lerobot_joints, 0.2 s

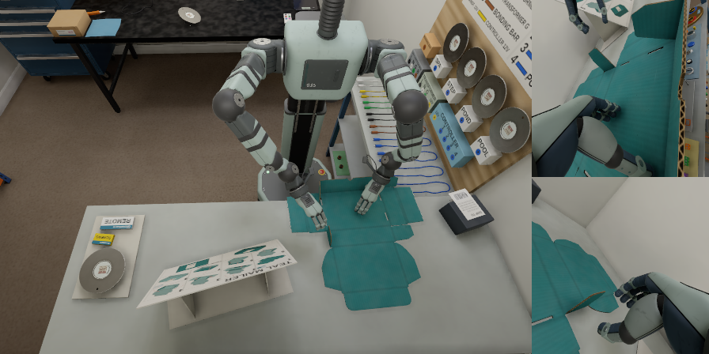R joints 104 21 35 102 -12 31 -57, 554 -18 970, 27 29 -92, 80 47 38, 44, tips 12 11 104, 18 68 105, 4 68 105, -10 68 102. L joints 106 -5 -23 113 -50 34 -46, 436 188 874, 1 -2 -100, -84 54 -1, 81, tips 13 10 103, 18 -89 104, 3 -89 105, -11 -90 102. Torso joints 831. Base. Camera 909 -198 1874, -50 0 -86, 0 100 0
{"right_j1.pos": 104.3, "right_j2.pos": 21.1, "right_j3.pos": 35.0, "right_j4.pos": 102.3, "right_j5.pos": -11.7, "right_j6.pos": 30.9, "right_j7.pos": -56.8, "right_grip.pos": 54, "right_thumb_x.pos": 12.3, "right_thumb_y.pos": 11.3, "right_thumb_z.pos": 104.1, "right_index_x.pos": 17.8, "right_index_y.pos": 67.5, "right_index_z.pos": 105.5, "right_middle_x.pos": 3.6, "right_middle_y.pos": 67.9, "right_middle_z.pos": 104.9, "right_ring_x.pos": -10.4, "right_ring_y.pos": 68.2, "right_ring_z.pos": 102.2, "left_j1.pos": 105.8, "left_j2.pos": -5.3, "left_j3.pos": -23.1, "left_j4.pos": 113.1, "left_j5.pos": -50.3, "left_j6.pos": 34.0, "left_j7.pos": -45.7, "left_grip.pos": 100, "left_thumb_x.pos": 13.0, "left_thumb_y.pos": 10.3, "left_thumb_z.pos": 103.0, "left_index_x.pos": 17.9, "left_index_y.pos": -89.1, "left_index_z.pos": 104.2, "left_middle_x.pos": 3.1, "left_middle_y.pos": -89.1, "left_middle_z.pos": 105.2, "left_ring_x.pos": -10.5, "left_ring_y.pos": -90.1, "left_ring_z.pos": 102.1, "t1.pos": 830.7, "forward.pos": 0.0, "left.pos": 0.0, "turn_left.pos": 0.0}

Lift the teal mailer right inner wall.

{"right_j1.pos": 104.5, "right_j2.pos": 29.0, "right_j3.pos": 26.3, "right_j4.pos": 112.9, "right_j5.pos": -28.9, "right_j6.pos": 30.3, "right_j7.pos": -78.0, "right_grip.pos": 55, "right_thumb_x.pos": 12.2, "right_thumb_y.pos": 11.3, "right_thumb_z.pos": 104.1, "right_index_x.pos": 17.7, "right_index_y.pos": 67.1, "right_index_z.pos": 105.2, "right_middle_x.pos": 3.6, "right_middle_y.pos": 67.5, "right_middle_z.pos": 105.4, "right_ring_x.pos": -10.4, "right_ring_y.pos": 68.1, "right_ring_z.pos": 102.2, "left_j1.pos": 104.6, "left_j2.pos": -6.3, "left_j3.pos": -22.8, "left_j4.pos": 110.7, "left_j5.pos": -47.2, "left_j6.pos": 31.3, "left_j7.pos": -41.8, "left_grip.pos": 99, "left_thumb_x.pos": 13.1, "left_thumb_y.pos": 11.0, "left_thumb_z.pos": 102.8, "left_index_x.pos": 17.8, "left_index_y.pos": -89.2, "left_index_z.pos": 104.5, "left_middle_x.pos": 1.7, "left_middle_y.pos": -89.8, "left_middle_z.pos": 107.2, "left_ring_x.pos": -10.6, "left_ring_y.pos": -90.1, "left_ring_z.pos": 102.1, "t1.pos": 831.4, "forward.pos": 0.0, "left.pos": 0.0, "turn_left.pos": 0.0}
